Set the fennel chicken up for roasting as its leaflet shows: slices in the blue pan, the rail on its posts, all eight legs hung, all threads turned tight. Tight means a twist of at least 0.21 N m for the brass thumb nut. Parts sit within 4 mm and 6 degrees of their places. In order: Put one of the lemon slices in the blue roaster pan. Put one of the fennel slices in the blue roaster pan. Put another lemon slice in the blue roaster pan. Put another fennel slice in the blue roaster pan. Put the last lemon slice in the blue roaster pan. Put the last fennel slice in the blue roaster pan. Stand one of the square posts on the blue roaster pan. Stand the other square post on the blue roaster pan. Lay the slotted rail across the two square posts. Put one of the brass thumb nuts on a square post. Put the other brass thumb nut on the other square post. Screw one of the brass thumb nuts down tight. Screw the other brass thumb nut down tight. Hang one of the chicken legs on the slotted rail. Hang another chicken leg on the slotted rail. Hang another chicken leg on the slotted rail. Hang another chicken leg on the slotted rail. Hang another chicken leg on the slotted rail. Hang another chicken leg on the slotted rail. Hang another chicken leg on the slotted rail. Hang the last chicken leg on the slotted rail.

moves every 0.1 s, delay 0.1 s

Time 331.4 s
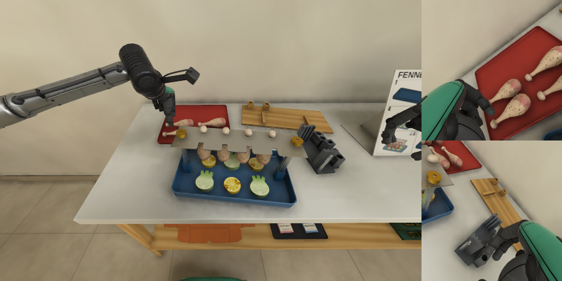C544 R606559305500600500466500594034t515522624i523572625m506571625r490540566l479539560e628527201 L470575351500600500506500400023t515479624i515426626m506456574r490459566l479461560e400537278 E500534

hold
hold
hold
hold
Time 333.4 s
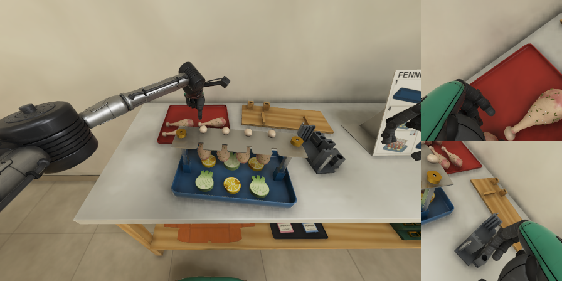C544 R606559305500600500466500594034t515522624i523572625m506571625r490540566l479539560e628527202 L490592385500600500508500400023t515479624i515426626m506456574r490459566l479461560e437543295 E500534

L499509501
L498519501500501500500
L497526501
L497527501t500498500i500503500
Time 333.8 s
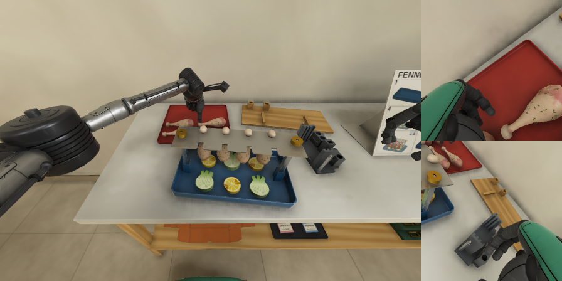C544 R606559305500600500466500594034t515522624i523572625m506571625r490540566l479539560e628527202 L490597385500600500507500400023t515479624i515426626m506456574r490459566l479461560e437545294 E500534

L499523501t500496500i500506500
L500516500t500496500
L500508500t500496501i500506500
Lt500497500i500506500
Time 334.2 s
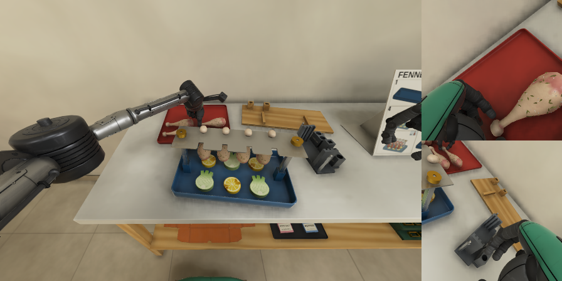C544 R606559305500600500466500594034t515522624i523572625m506571625r490540566l479539560e628527202 L489606385500600500507500400017t515476624i515432626m506456574r490459566l479461560e438549294 E500534

Lt500496500i500506500
Lt500495500i500506500
Li500506500
Lt500498500i500504499
